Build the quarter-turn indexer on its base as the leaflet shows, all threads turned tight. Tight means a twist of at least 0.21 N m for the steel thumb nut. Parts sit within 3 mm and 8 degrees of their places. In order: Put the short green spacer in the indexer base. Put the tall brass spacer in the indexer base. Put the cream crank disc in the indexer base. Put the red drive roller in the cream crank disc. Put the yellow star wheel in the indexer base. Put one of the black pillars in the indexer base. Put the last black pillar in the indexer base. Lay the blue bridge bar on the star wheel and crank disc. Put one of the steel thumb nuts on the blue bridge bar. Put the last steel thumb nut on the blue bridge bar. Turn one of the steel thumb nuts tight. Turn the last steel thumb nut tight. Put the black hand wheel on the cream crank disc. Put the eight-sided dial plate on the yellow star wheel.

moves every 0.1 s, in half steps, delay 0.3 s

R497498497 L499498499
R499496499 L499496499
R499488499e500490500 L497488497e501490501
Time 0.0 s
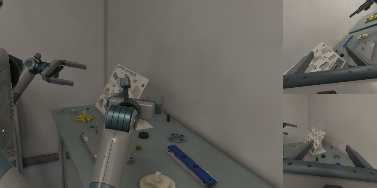C517 R500568469521507598598503479128e464628354 L424578576595507471471541414128e318636556

R499478499e500480500 L497478497e500480500
R498466496e499468499 L497464497e501466499
R498454496e499458499 L498454496e500456500
R498444496e501448501 L500444497e500448503
R497434497e507440504 L500434497e501440508
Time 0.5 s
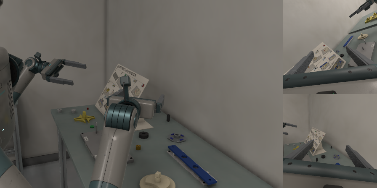C517 R500566469521507598598503479128e464625354 L424576576595507471471541414128e318633556

R499436499e506440502 L499436499e501440508
R499438499e504442501 L497436497e500442506
R497442497e501446501 L497442497e500446503
R497446497e500448500 L497446497e500448500
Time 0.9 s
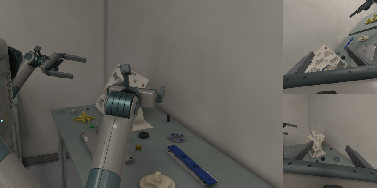C517 R500556469521507598598503479128e465615354 L424566576595507471471541414128e318623557

R497446497e500448500 L497446497e500448500
R499446499e500448500 L497446497e500448500
R499446499e499448499 L499446499e500448500
R497446497e500448500 L500444497e501448501
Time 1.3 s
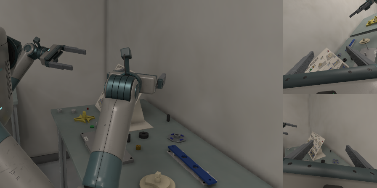C517 R500548469521507598598503479128e465608354 L424558576595507471471541414128e318616558

R498448496e499450499 L500446497e503448500
R498446496e500448500 L498446496e501448501
R498448496e499450499 L497448497e501450499
R497446497e500448500 L497446497e500448500
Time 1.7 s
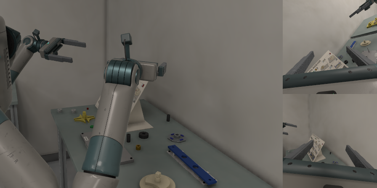C517 R500539469521507598598503479128e465599354 L424549576595507471471541414128e318607558

R497446497e500448500 L497446497e500448500
R497446497e500448500 L497446497e500448500
R499448499e499450501 L497448497e500448500
R499448499e500448500 L497446497e501448501
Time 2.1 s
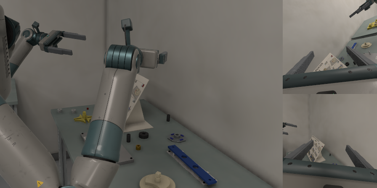C517 R500530469521507598598503479128e465590354 L424540576595507471471541414128e318598557

R497448497e500450500 L500446497e501448501
R498446496e500450500 L500446497e501448501
R498446496e500450500 L498448496e500448500
R497448497e497450500 L497448497e501450499
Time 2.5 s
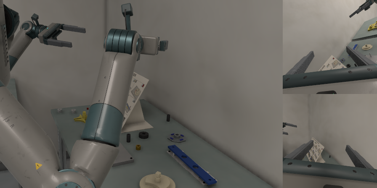C517 R500520469521507598598503479128e465579354 L424530576595507471471541414128e318587557

R497456497e493454499 L497454497e501454493
R497466497e491462498 L497464497e502462491
R497478497e494476498 L497476497e501474493
hold
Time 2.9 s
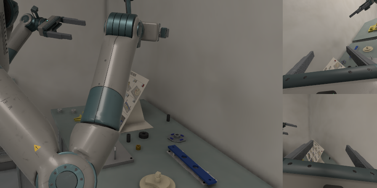C517 R500512469521507598598503479128e465573354 L424522576595507471471541414128e318580557

hold
R500494497
hold
hold
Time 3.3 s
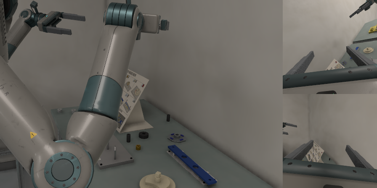C517 R500508469521507598598503479128e463568354 L424518576595507471471541414128e318575556

hold
R497498497
B506503506
B517510519
B530519533
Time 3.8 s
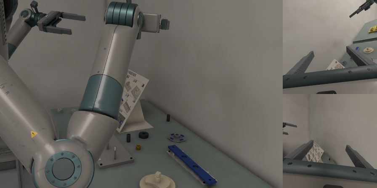C517 R500508469521507598598503479128e464568354 L424518576595507471471541414128e318575556

L509506511 B540525543
B545528549
B544528549
B539525544
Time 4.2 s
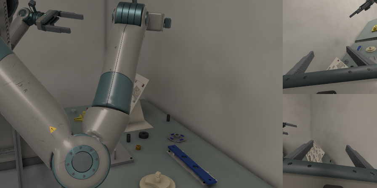C517 R503507480515506599599503484128e474568365 L421516583597507476476542412128e318575559

B530519534
B517511520
hold
hold
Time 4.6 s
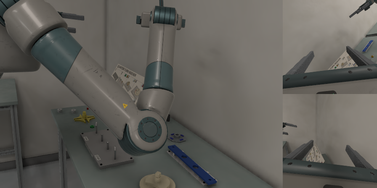C517 R515509520501508600600504499128e500568398 L419518610599507490488541409128e318575567

hold
hold
hold
hold
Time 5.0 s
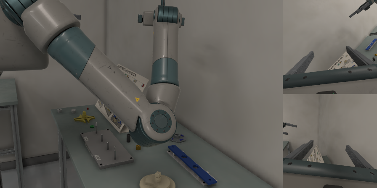C517 R513507526497507600600503502128e505568405 L414517612600507494492541409128e317575569

hold
hold
hold
hold
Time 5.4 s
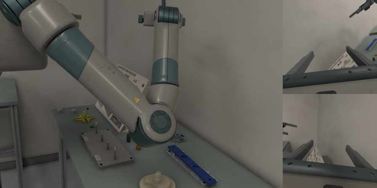C517 R514508527497507600600503502128e505568406 L416518614600507494491541409128e317575569

hold
hold
E499501
E488511
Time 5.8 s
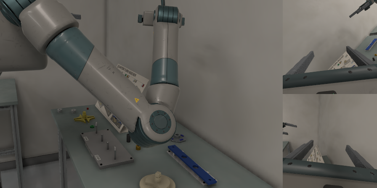C517 R514508527497507600600503502128e505568406 L415518613600507494492541409128e317575569

E473526
E465534
E472527
hold
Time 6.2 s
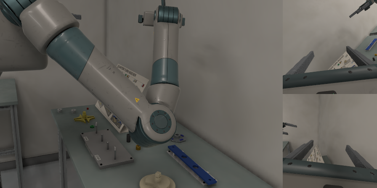C517 R514508527497507600600503502128e505568406 L415518613600507494492541409128e317575569

hold
hold
hold
hold
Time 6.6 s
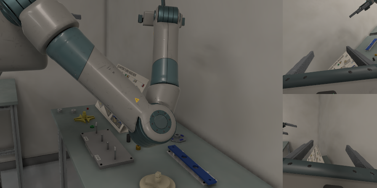C517 R514508527497507600600503502128e505568406 L415518613600507494492541409128e317575569

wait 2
L500498497
L503500494503502500500
L509504495507502502500
L516508493511504500500
L523510492516506502500
L529514490518508502500
